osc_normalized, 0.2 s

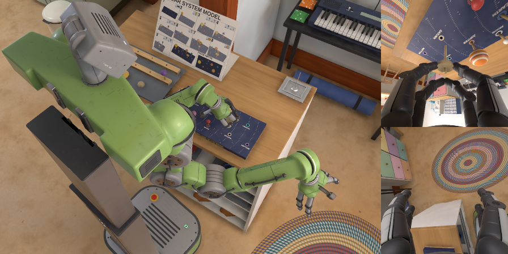R 378 -575 1075, 26 -33 -91, -96 6 -29, 126, tips 18 -74 147, 18 74 147, -18 74 147, -18 -74 147. L 473 -133 996, 41 -32 -86, 62 78 1, 25, tips 18 22 146, 18 -19 146, -18 -4 145, -18 5 145. Base. Camera -215 -575 2260, 36 37 -85, 67 -74 -3

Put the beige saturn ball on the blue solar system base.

[0.000, 0.000, 0.000, 0.000, 0.000, 0.000, -1.00, 0.000, 0.000, 0.000, 0.000, 0.000, 0.000, 0.000, 0.000, 0.000, 0.000, 0.000, 0.000, 0.011, -0.065, -0.101, 0.000, -0.005, -0.025, 0.83, 0.000, 0.000, 0.000, 0.000, 0.000, 0.000, 0.000, 0.000, 0.000, 0.000, 0.000, 0.000, 0.000, 0.000, 0.000]
